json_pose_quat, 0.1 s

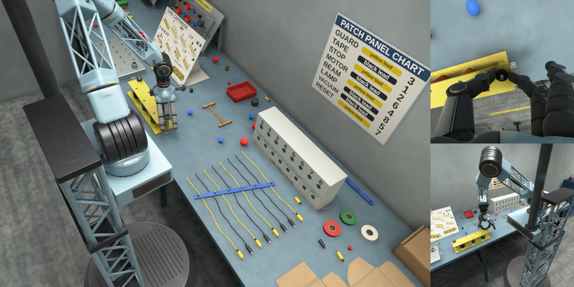R 392 341 108, 0 0 -100, -37 -93 0, 25, tips 0 -26 176, 30 96 176, 0 22 178, -30 95 176. Base. Camera -128 -698 1228, 41 51 -76, 82 -57 6
{"arm": {"position": [0.392, 0.341, 0.108], "rotation": [0.002, 0.982, -0.189, 0.001], "gripper": 0.025, "thumb": [0.000, -0.026, 0.176], "index": [0.030, 0.096, 0.176], "middle": [0.000, 0.022, 0.178], "ring": [-0.030, 0.095, 0.176]}, "base": [0.000, 0.000, 0.000]}

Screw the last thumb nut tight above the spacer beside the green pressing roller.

{"arm": {"position": [0.392, 0.341, 0.111], "rotation": [0.002, 1.000, 0.011, 0.002], "gripper": 0.028, "thumb": [0.000, -0.028, 0.176], "middle": [0.000, 0.024, 0.178]}}
